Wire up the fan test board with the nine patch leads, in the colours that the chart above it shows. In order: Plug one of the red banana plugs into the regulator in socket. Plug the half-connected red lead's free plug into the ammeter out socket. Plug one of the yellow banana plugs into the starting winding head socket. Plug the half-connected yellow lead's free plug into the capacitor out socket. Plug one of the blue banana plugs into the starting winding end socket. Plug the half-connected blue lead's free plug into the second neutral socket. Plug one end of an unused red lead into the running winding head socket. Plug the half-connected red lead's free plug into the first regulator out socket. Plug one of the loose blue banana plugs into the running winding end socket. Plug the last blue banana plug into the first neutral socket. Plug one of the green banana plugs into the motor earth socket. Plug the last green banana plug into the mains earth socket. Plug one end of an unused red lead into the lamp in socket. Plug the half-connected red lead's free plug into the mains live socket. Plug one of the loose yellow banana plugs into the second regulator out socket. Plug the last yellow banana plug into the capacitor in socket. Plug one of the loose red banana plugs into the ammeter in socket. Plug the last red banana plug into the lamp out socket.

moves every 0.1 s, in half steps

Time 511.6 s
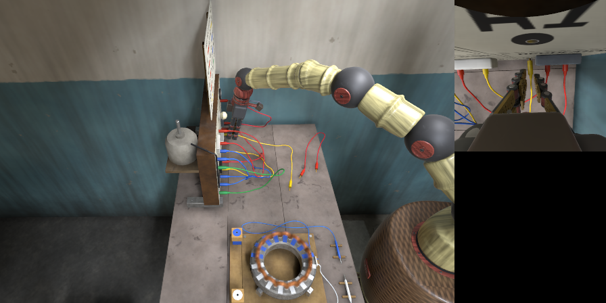C547 R497729488480598498502502600018e580622418

hold
hold
hold
hold
hold
R501496497500500500497
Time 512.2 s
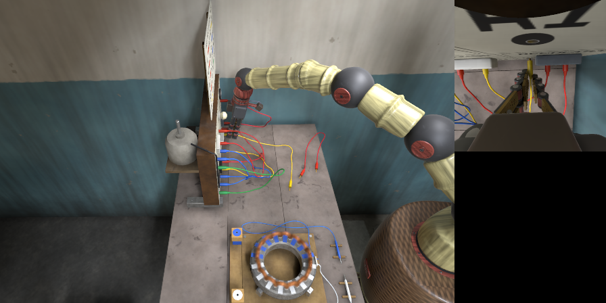C547 R497729488480598498502502600008e580623418

hold
hold
R499496498
R496494500
R488494502501502502500
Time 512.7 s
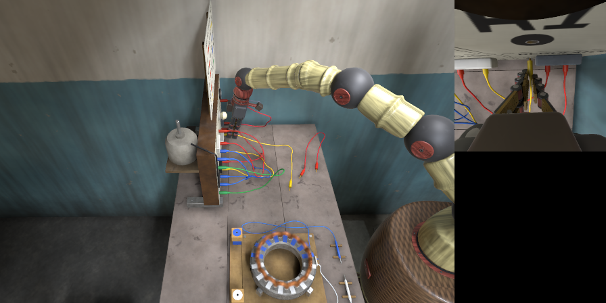C547 R497729488480598498502502600007e580623418

R478492505500502504500
R474490507
R472490508503502505500
R477488508
hold
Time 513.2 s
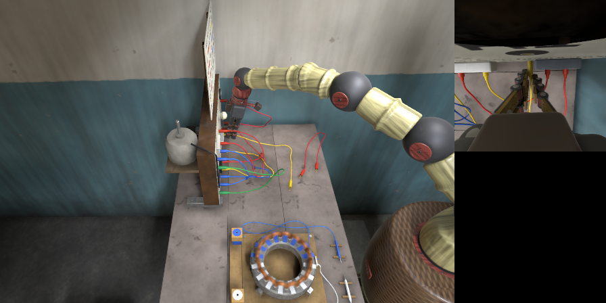C547 R496729488480598497501504600007e578627419

hold
R492492502502502504515
R504494498501500502500
R505496497
R504496495501502502500
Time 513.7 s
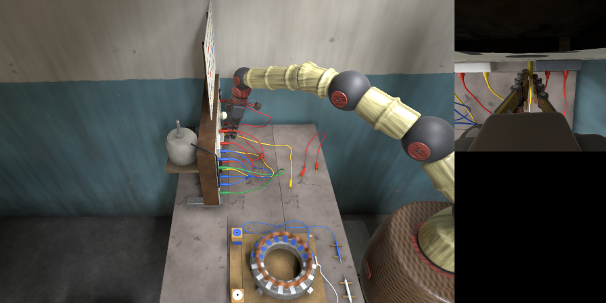C547 R496729488480598496500504600008e579626419

hold
hold
hold
hold
hold
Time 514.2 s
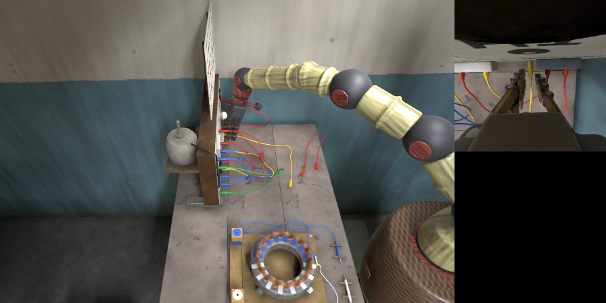C547 R496729488479598497501504600022e579624419

hold
hold
R512480496
R520460492
R525436471498502505500
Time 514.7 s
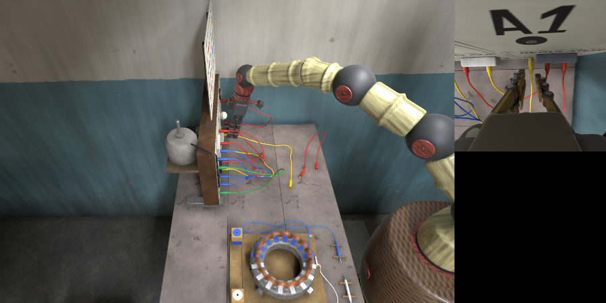C547 R498724487479598497502504600022e581621418

R531426448495498507500
R563430447497478506500
R599450460498456501500
R622468479503444496500
R626478491503438494500
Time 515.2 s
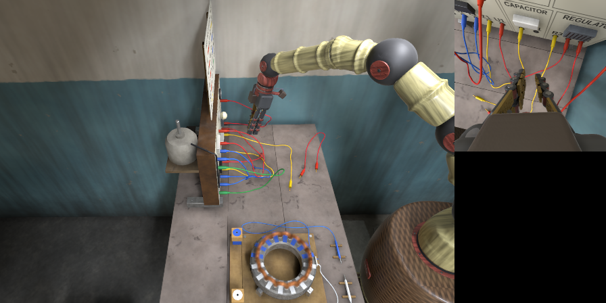C547 R517712478477597491476504597022e595600411

R626488486506432495500
R622496470506430495500
R609508441506430495500
R591518414504432495500
R563532395504440498500
